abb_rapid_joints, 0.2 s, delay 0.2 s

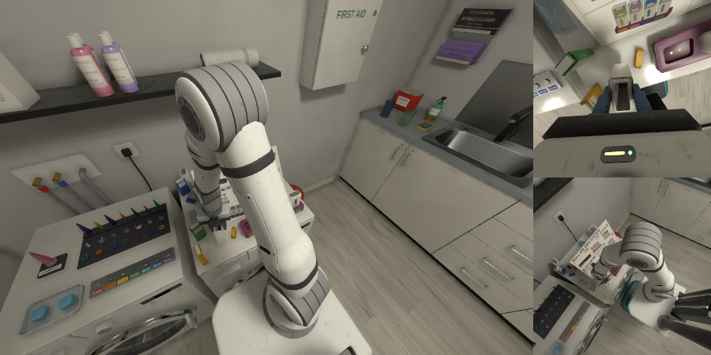R joints -18 21 135 4 23 29, 405 118 135, 0 3 -100, -26 -97 -3, 37. Torso joints 604. Base. Camera -4 113 787, 62 -32 -71, -46 -89 0
MoveAbsJ [-17.9,21.4,135.2,3.7,22.8,29.3], vmax, fine, tool0;
g_MoveTo 37.4;
Set_torso [603.6];
Set_base [0.0,0.0,0.0];

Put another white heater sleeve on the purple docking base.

MoveAbsJ [-11.4,19.4,136.3,1.6,24.0,-11.3], vmax, fine, tool0;
g_MoveTo 0.0;
